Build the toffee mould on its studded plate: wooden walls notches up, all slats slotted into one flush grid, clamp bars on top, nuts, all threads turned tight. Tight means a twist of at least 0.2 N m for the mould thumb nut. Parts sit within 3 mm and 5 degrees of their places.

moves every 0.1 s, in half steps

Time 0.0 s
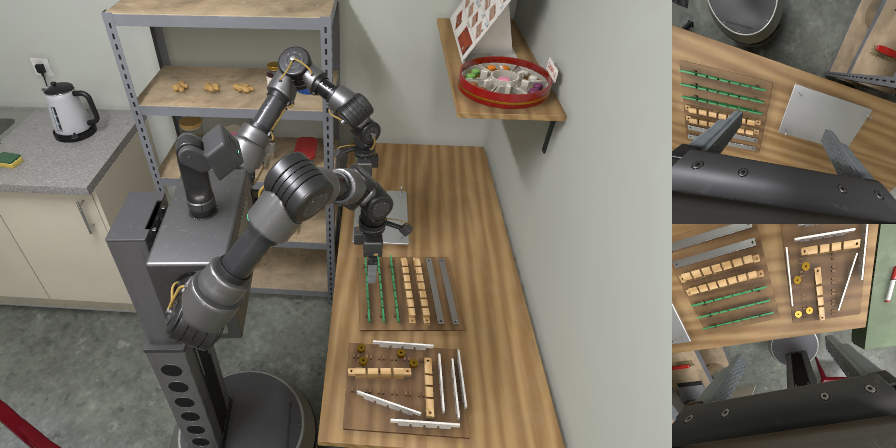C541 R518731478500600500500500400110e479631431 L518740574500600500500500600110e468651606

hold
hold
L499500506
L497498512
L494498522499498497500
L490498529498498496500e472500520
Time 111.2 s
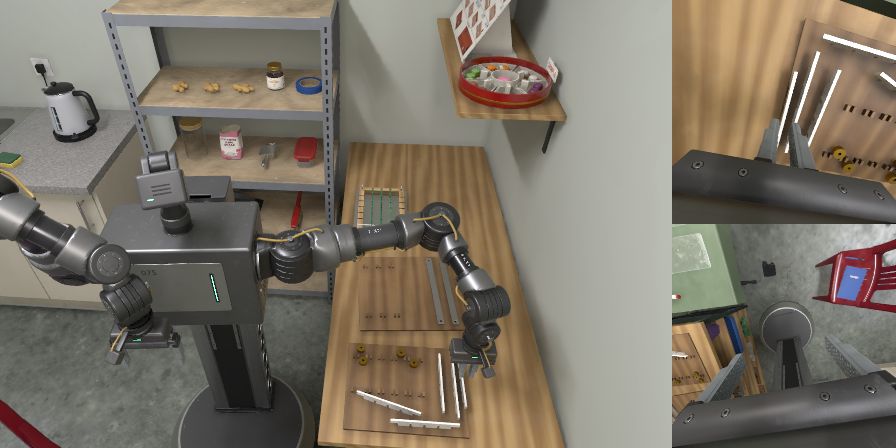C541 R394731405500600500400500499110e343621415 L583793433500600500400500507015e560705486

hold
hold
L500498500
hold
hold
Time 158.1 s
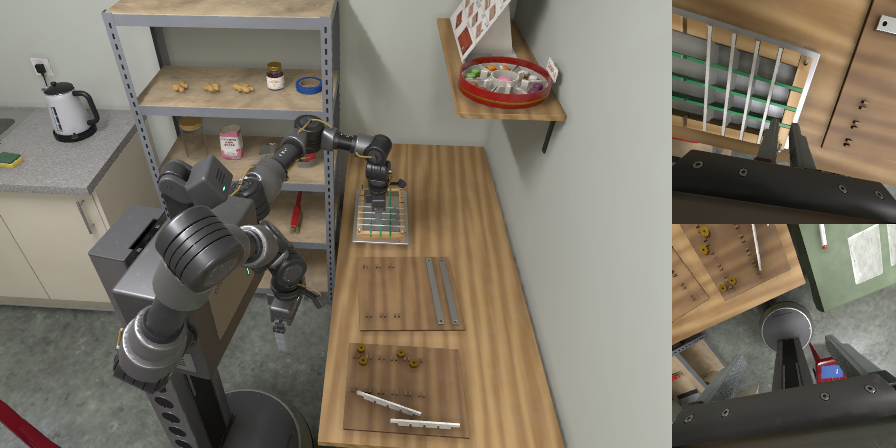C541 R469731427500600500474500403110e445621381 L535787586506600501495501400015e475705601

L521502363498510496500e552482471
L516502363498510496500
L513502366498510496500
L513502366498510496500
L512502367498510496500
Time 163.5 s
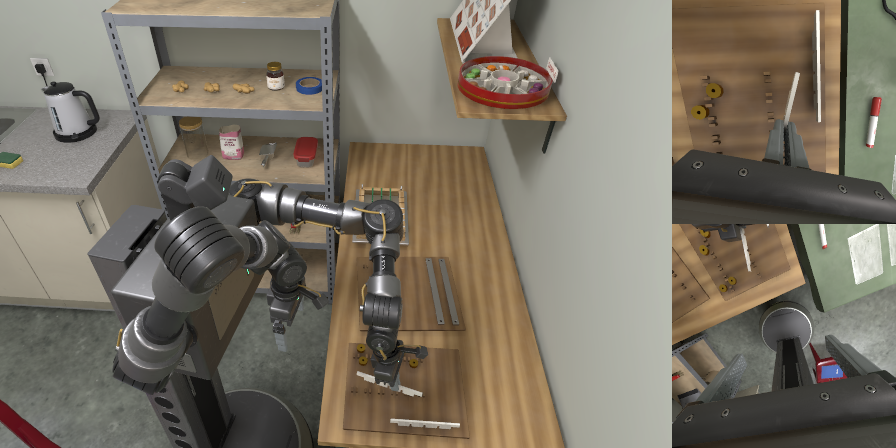C541 R469731427500600500474500403110e445621381 L534790426521598492464500407004e526702485

L508480623500496500500e524456608
L507494632502496501500
L509498629502496501500
L508502631502494501500
L508502628500494500500
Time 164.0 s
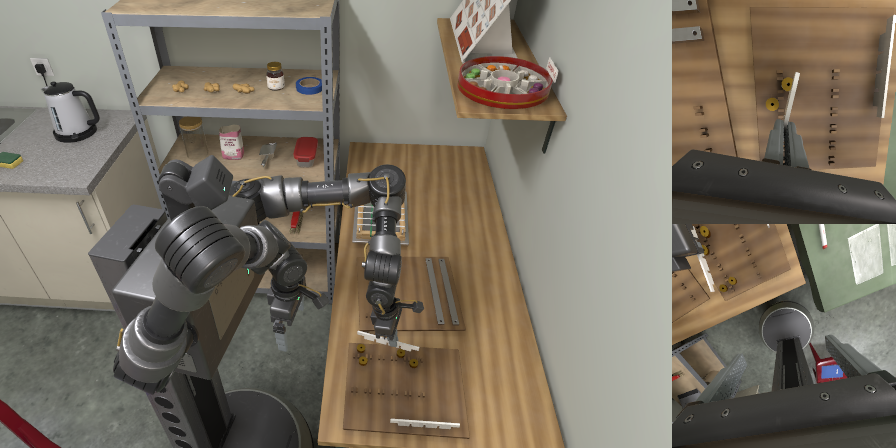C541 R469731427500600500474500403110e445621381 L536788459521598493468500405004e530696515

L509500629500494500500e489494631
L508500631500494500500e479494632
L508500631502494501500e471496627
L508500631502494501500e461502628
L510498627500492500500e451506625
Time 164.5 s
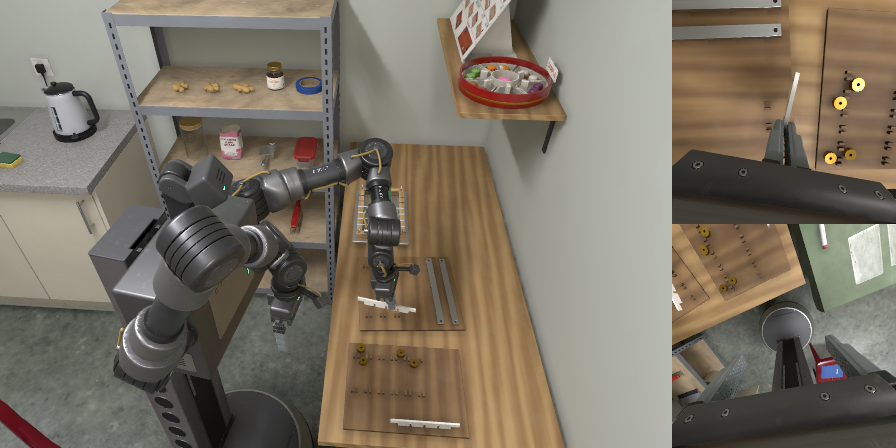C541 R469731427500600500474500403110e445621381 L538788492521598494473500404004e524695548

L509500629500492500500e439510629
L507500630500494500500e431516620
L508498628500494500500
L509498629502492501500
L508500631502492501500
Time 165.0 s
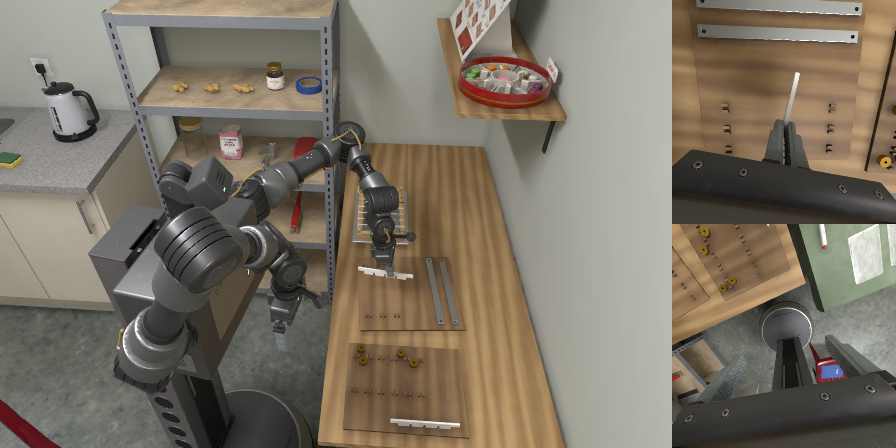C541 R469731427500600500474500403110e445622380 L540788525521598495479500402004e505699578

L508500628500492500500
L509500629500492500500
L509500629501494498500e417510562
L508500628501494498500
L508500628502494501500
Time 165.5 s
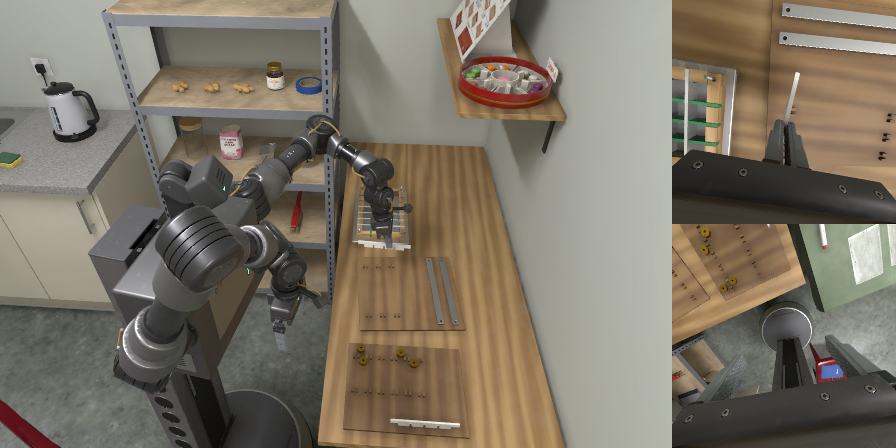C541 R469731427500600500474500403110e445621381 L542788559522598496485499401004e483702596

L508500628502494501500
L509498629503494499500
L509498629501494498500
L509500629500494500500
L509500629
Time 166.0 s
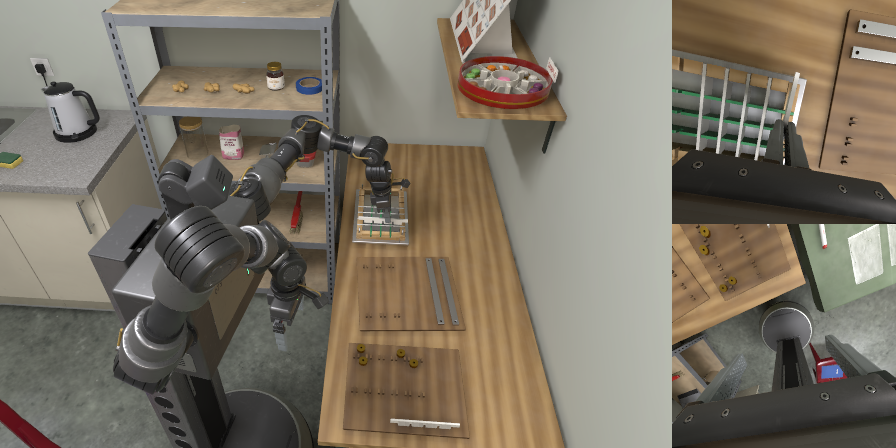C541 R469731427500600500474500403110e445621381 L543788592521598497489499401004e471706602

L510500627503496499500
L510500627503496499500
L510500627
L508506619
L507516602e552496475
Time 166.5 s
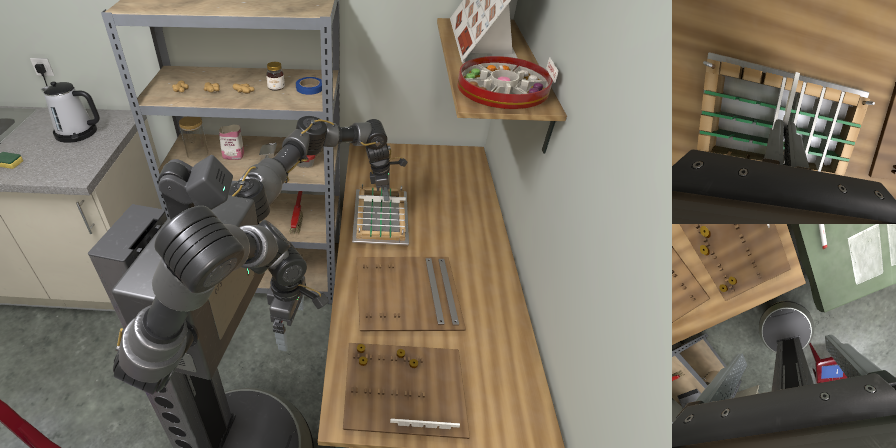C541 R469731427500600500474500403110e445621381 L545789624521598498491499400004e475706601

L509526575e556502473
L508530549
L505530524
L501522510
L501514503
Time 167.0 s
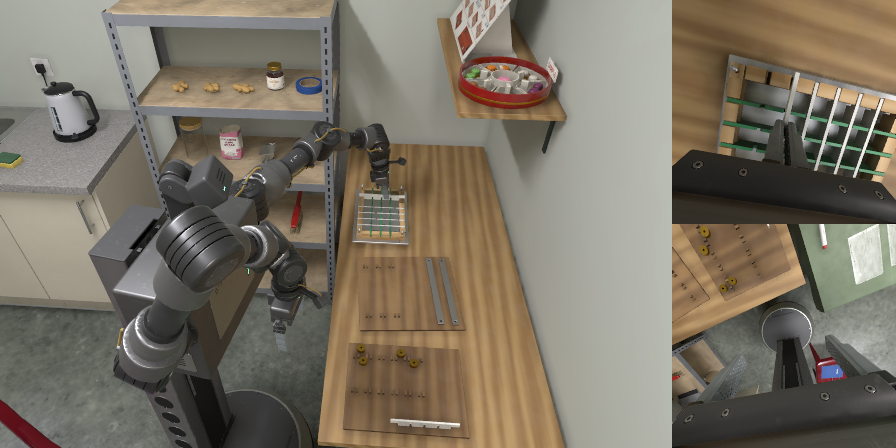C541 R469731427500600500474500403110e445621381 L546796633521598498491500400004e485708596

hold
hold
hold
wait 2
L498502499500500504500
L499506497500500507500
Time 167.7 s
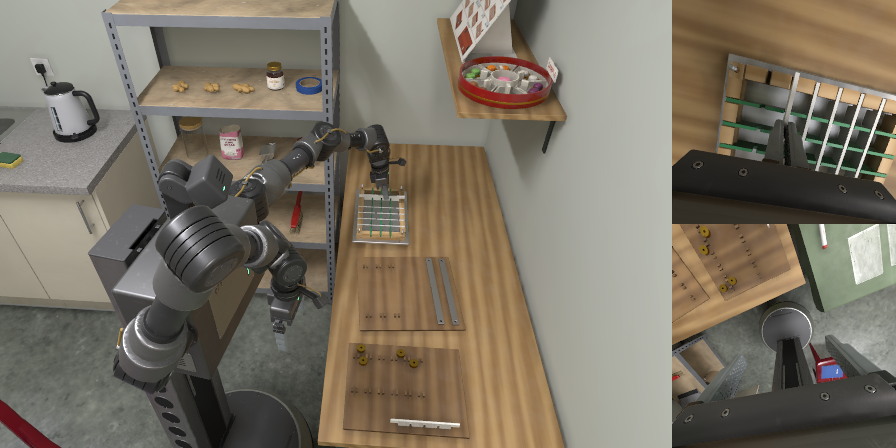C541 R469731427500600500474500403110e445621381 L546797633520598498491500400004e486709595

L501508498
L500510500
L499510502
L500512500
L500512500
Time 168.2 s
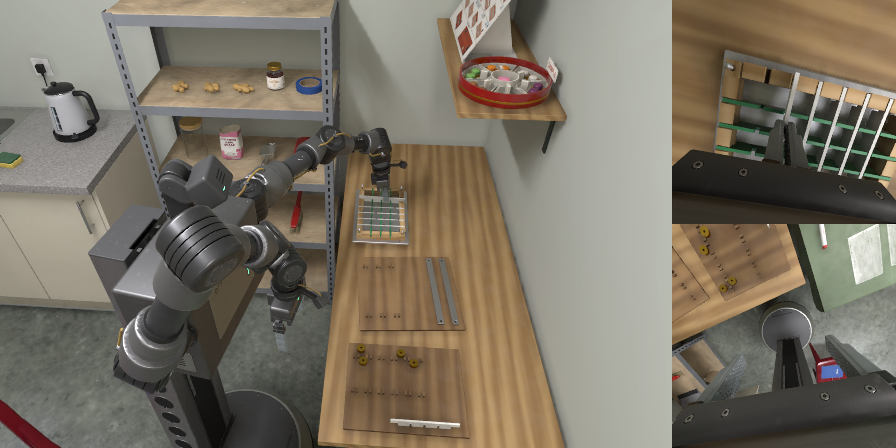C541 R469731427500600500474500403110e445621381 L546799633518598499491500400004e488710593

L501512498
hold
L500504500
L500502500
L500502500
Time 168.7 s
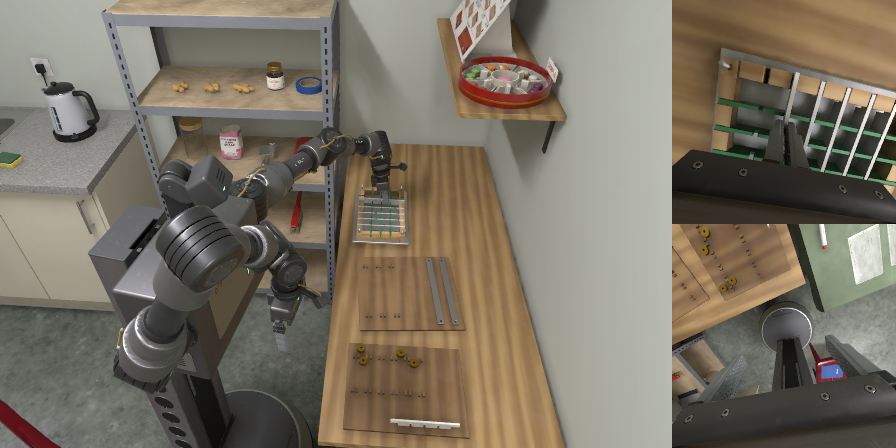C541 R469731427500600500474500403110e445621381 L546802633518598499491500400004e489712592

L500502500
L500504500499500497500
L500506500
L498508499500500496500
L498510499
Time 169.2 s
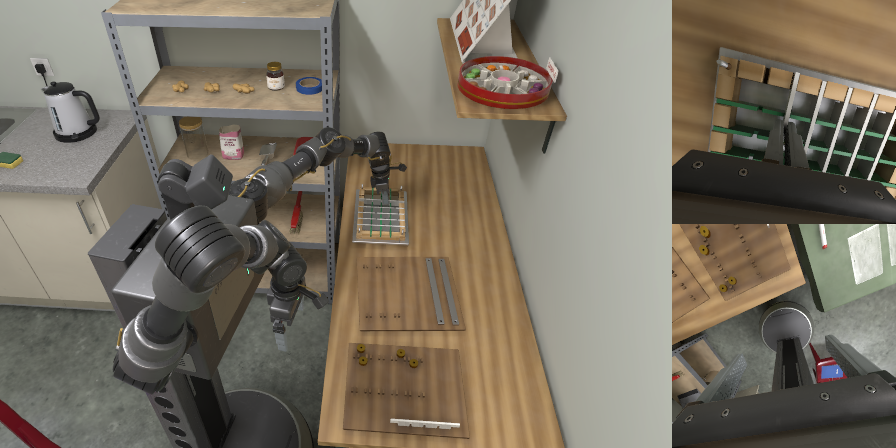C541 R469731427500600500474500403110e445621381 L546803633520598498491500400004e488712593

L500510500499500497500
L500508500
hold
hold
hold
L500502500500500500511
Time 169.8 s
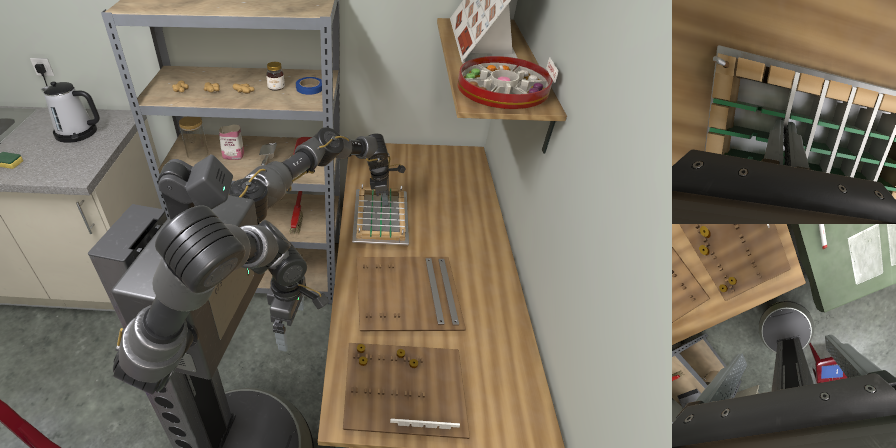C541 R469731427500600500474500403110e445621381 L546804633521598498491500400004e487713594

hold
hold
hold
L499496497
L499474497
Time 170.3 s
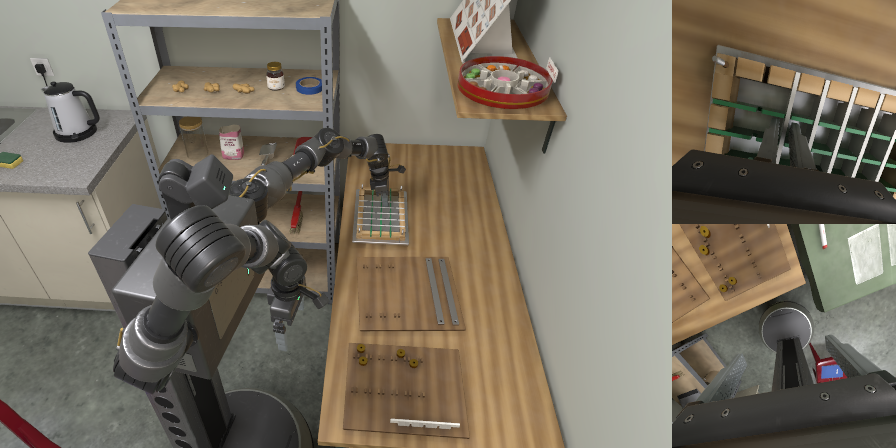C541 R469731427500600500474500403110e445621381 L546805633521598498491500400015e487713594

L499448497
L499430478
L498428448
L499448411
L498472382
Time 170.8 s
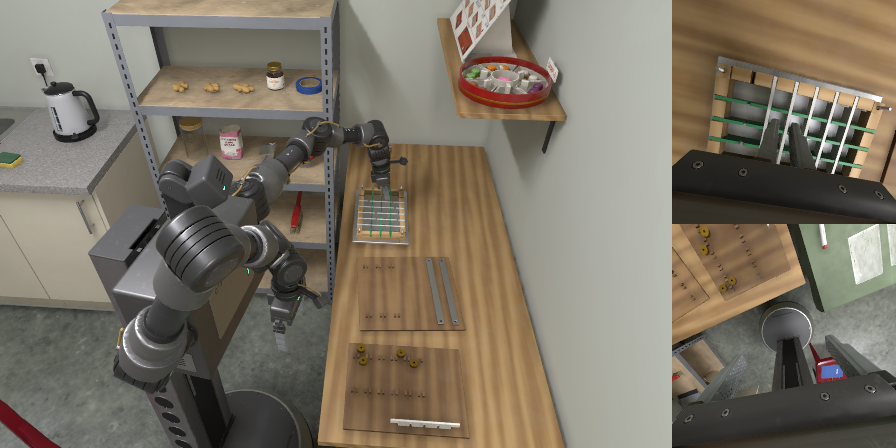C541 R469731427500600500474500403110e446621381 L546790623522598498491500400015e477705599

L501490366
L500498363
L500502363
L499502362
L500502360
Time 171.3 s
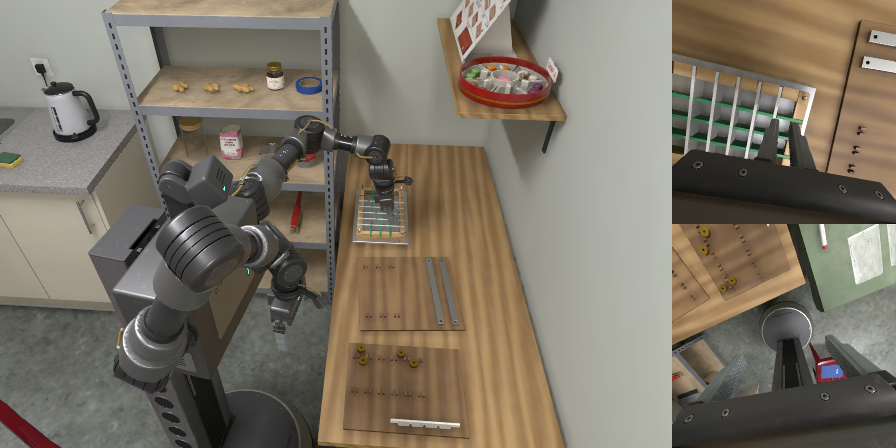C541 R469731427500600500474500403110e445621381 L546789589522598499491501400015e474705601

Re500502500 L500500363e543488479
L499502362e554484472
L500500363e564486463
L498502363e573484452
L499500365
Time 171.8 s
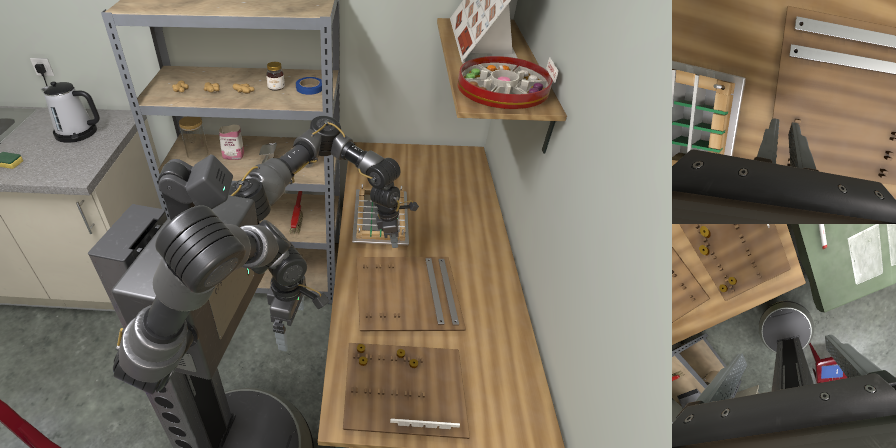C541 R469731427500600500474500403110e445621381 L547789555521598499491501400015e489702593

L501498366
L499500365
L499500365
L499500365
L498500366e578486393
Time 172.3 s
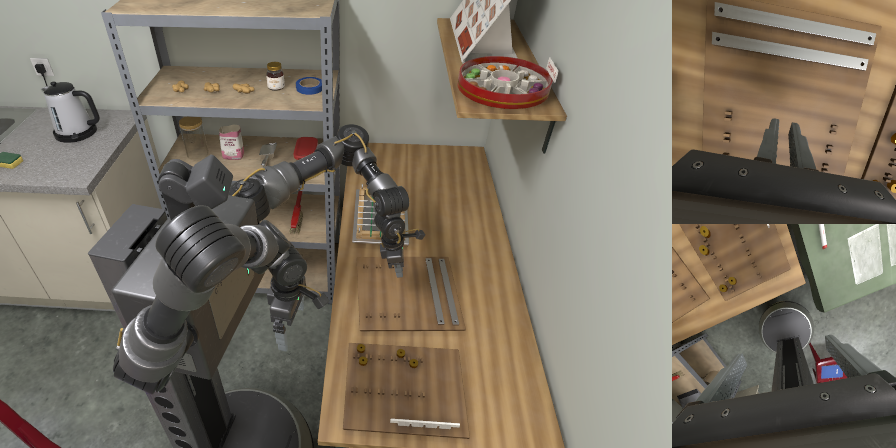C541 R469731427500600500474500403110e445621381 L547789520521598499491500400015e510700573

L499500365e572486387
L501498366
L499498365
L500500367
L500500367
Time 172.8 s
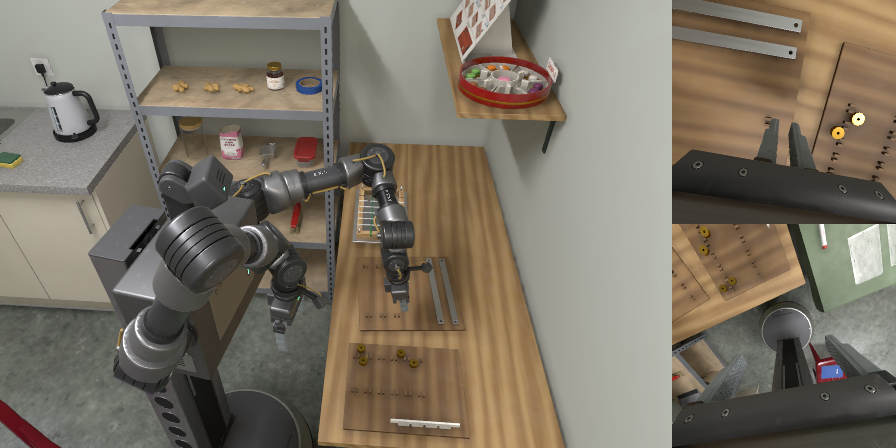C541 R469731427500600500474500403110e445621381 L547789486521598498491500400015e526698542

L498500366
L498498366e517496370
L499498365e506478361
L501498366e496480362
L500500367e487496366
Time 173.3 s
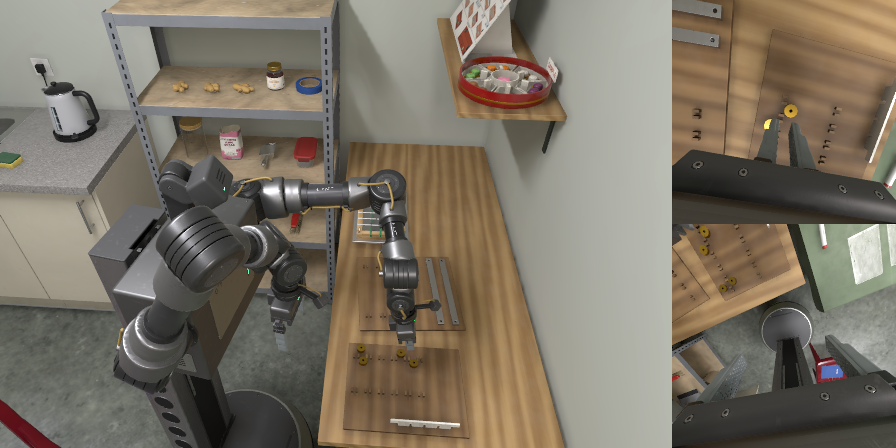C541 R469732427500600500474500403110e445621381 L548789451521598498491500400015e530696507

L498500366e479510371
L500500367e468510369
L501500370
L499504381499500497500
L499508397
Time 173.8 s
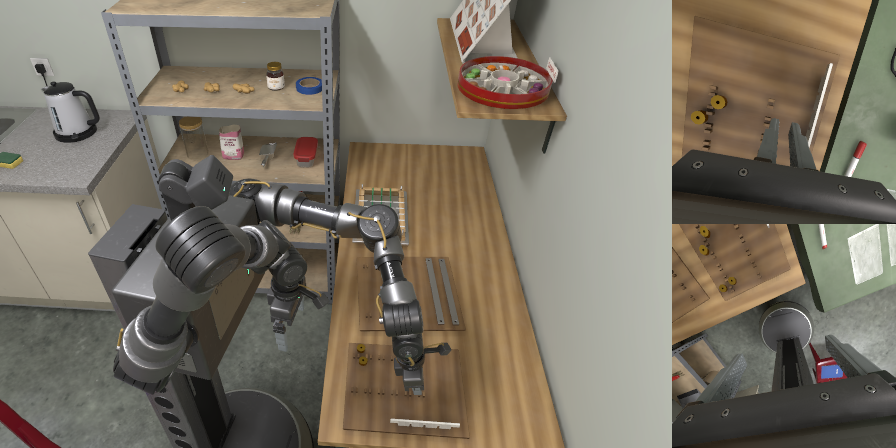C541 R469731427500600500474500403110e445621381 L548789418521598499492500400015e522699474

L498514425
L501518452
L503520476
L502518489
L502510497
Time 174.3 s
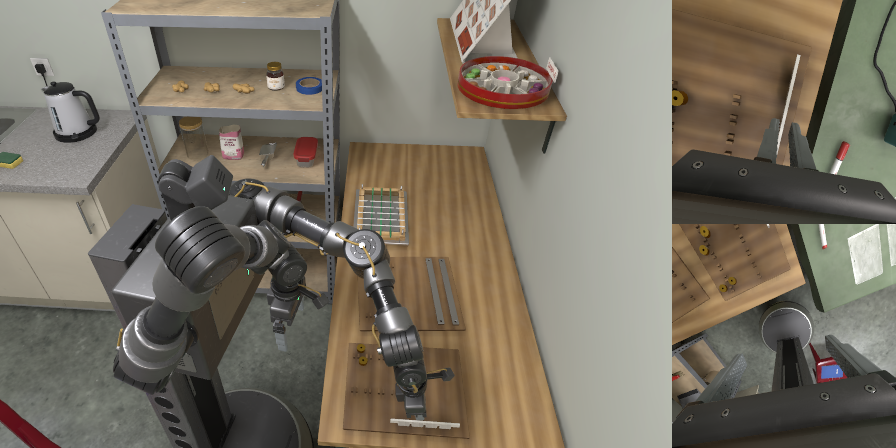C541 R469731427500600500474500403110e445621381 L548794406522598498491500400015e514705461

hold
hold
hold
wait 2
L502500501
hold
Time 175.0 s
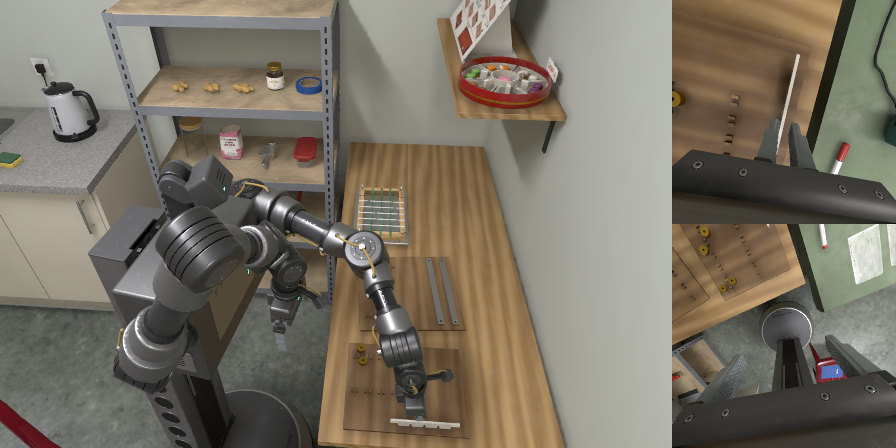C541 R469731427500600500474500403110e445621381 L548794406522598498491500400015e514705461

hold
hold
L498520499
L497538498
L496548500
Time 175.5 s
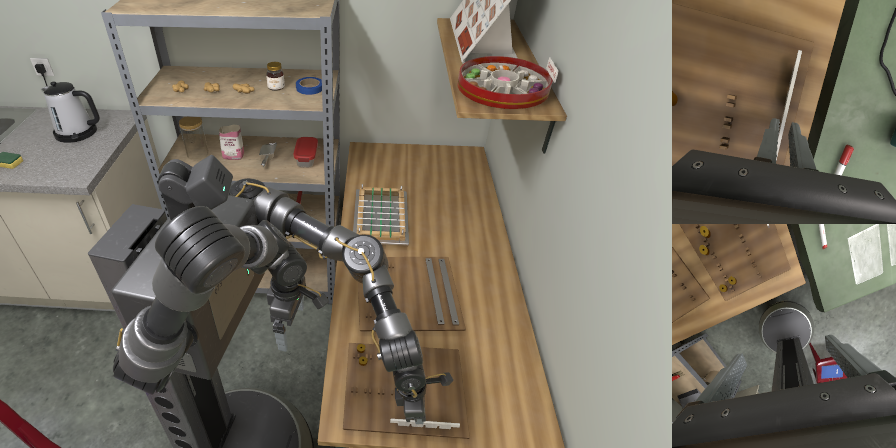C541 R469731427500600500474500403110e445621381 L548799406522598498491500400015e513708460

L498544499
L500534500
L500522500
L500508500
hold
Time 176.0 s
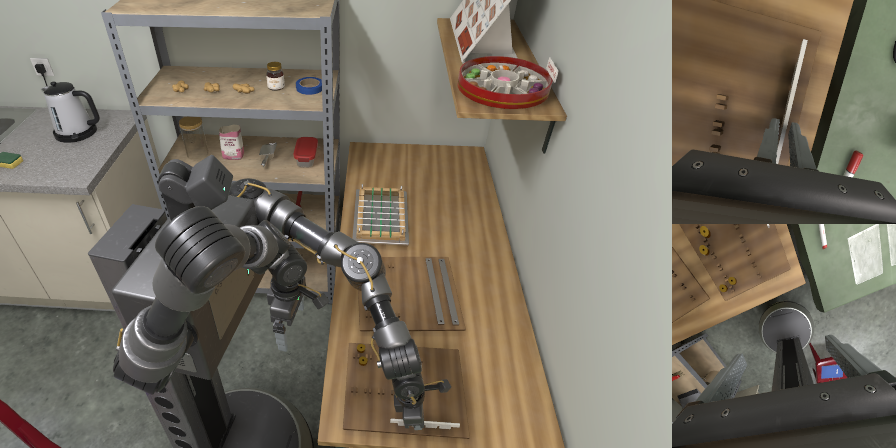C541 R469731427500600500474500403110e445621381 L548806406522598498491500400015e512713459

hold
hold
L500500500500500500485
hold
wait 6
L500486500
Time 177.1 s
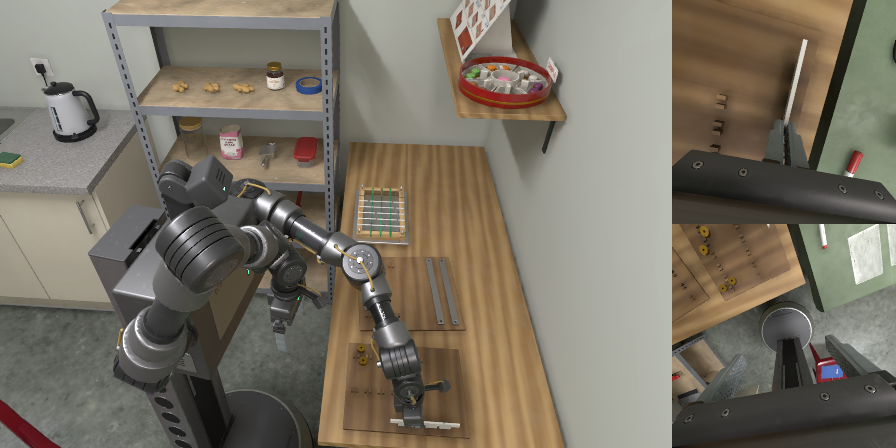C541 R469731427500600500474500403110e445621381 L548806406522598498491500400004e512713459

L500460500
L499434513
L500420535
L499430569
L497456603e556448610
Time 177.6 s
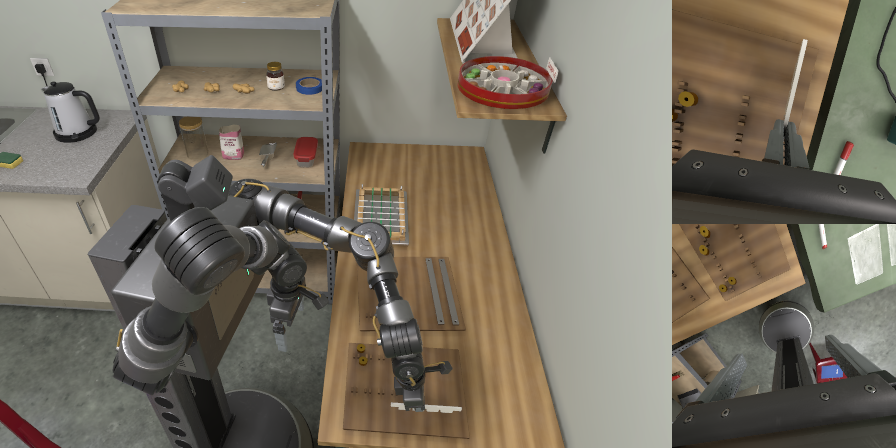C541 R469731427500600500474500403110e445621381 L548792410523597498491500400004e519702469

L496480628
L497494638
L495500637
L495502637
L495500634
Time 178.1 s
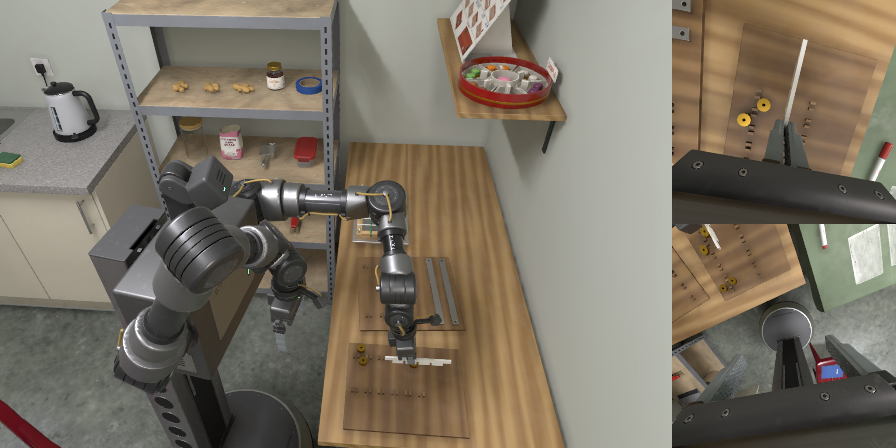C541 R469731427500600500474500403110e445621380 L546788445522597498491500400004e529696502

L495500637
L495502634e497492633
L494502636e488492630
L495500634e479494629
L496500632e469500630
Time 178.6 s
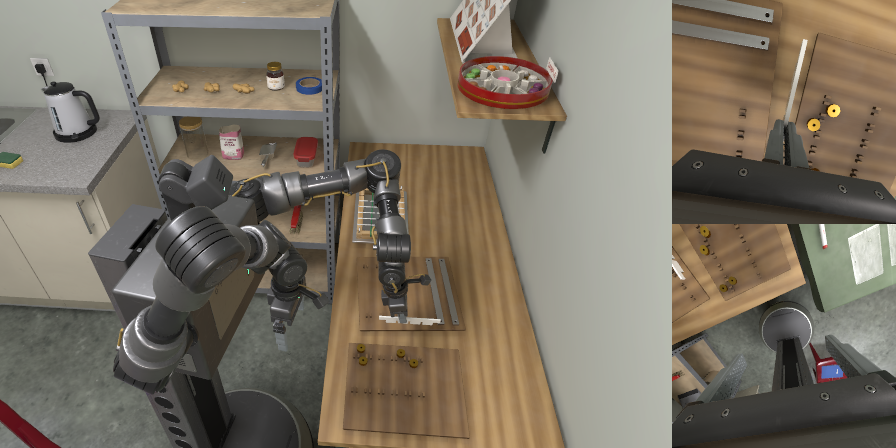C541 R469731427500600500474500403110e446621381 L545788480522597498491500400004e528695536

L495500634e457500635
L495500634e448502627
L497500633
L496500632
L495500634
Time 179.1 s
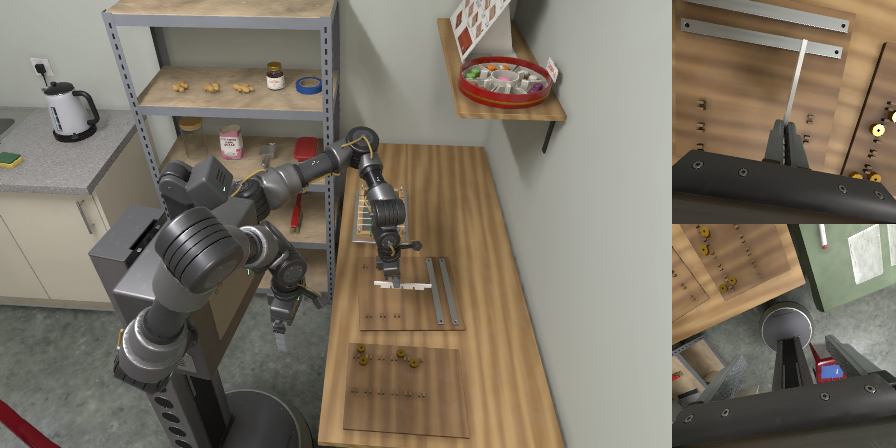C541 R469731427500600500474500403110e445622380 L543789514522598498491500400004e513696569

L496498632
L496500632e407510598
L496500635
L496500632
L495500634
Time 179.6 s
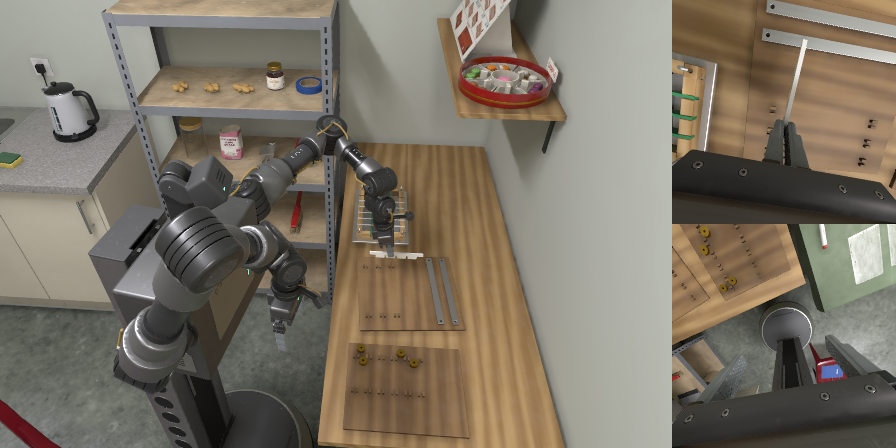C541 R469731427500600500474500403110e445621380 L542789548522598498491500400004e489701593

L496498632
L496498632
L496500632
L496500635
L497500633
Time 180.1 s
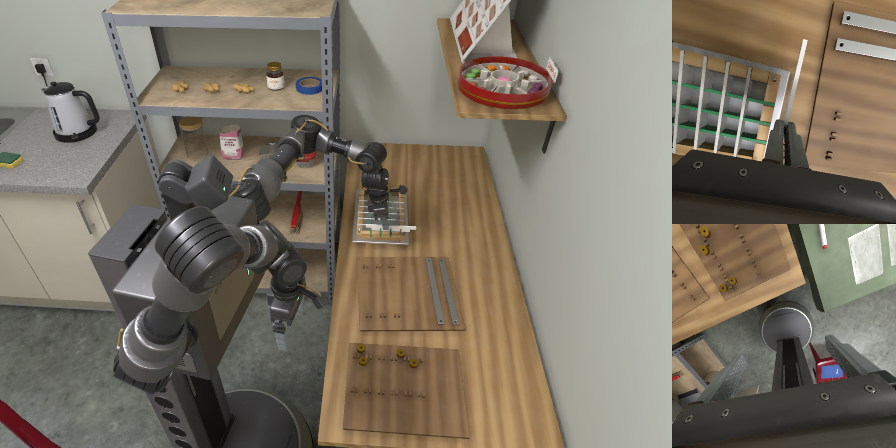C541 R469731427500600500474500403110e445621380 L540788583522598498491500400004e470706603

L496500632
L496500632
L495500634
L497500631
L498500632
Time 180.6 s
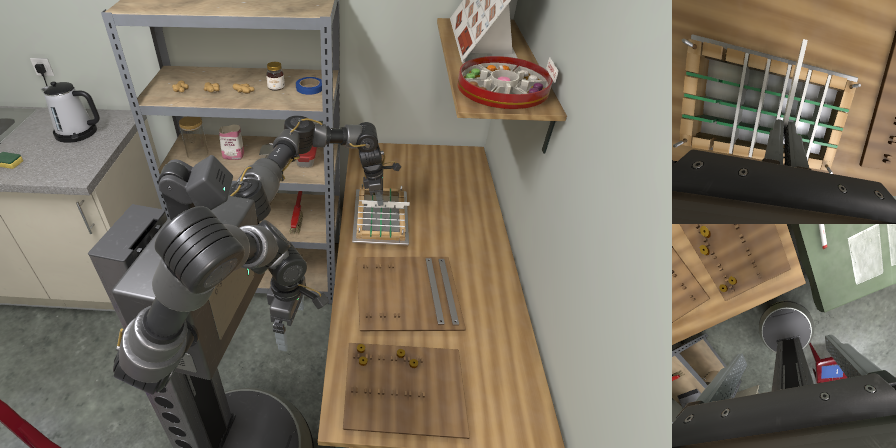C541 R469731427500600500474500403110e445621381 L538789617522598497491499400004e466707604

L499506623
L499516607
L501526580
L502530552e554514472
L502530527e532514482
